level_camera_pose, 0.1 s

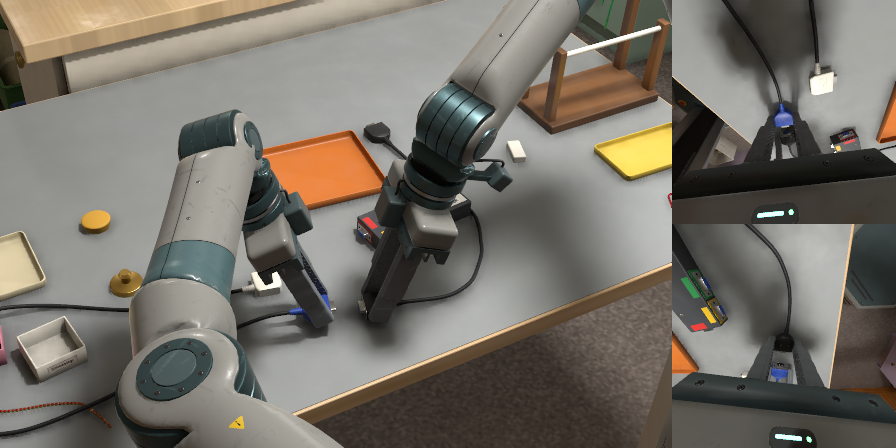R 54 839 843, -30 95 -6, 18 0 -98, 33. L -18 831 829, 38 92 7, -18 0 98, 33. Camera 860, 0 65 76, 100 0 0
R514710461470595494518500402033 L496708457538592507482500598033

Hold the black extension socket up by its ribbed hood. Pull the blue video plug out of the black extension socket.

R514711461470595495518501402054 L496710457538592507482500598054
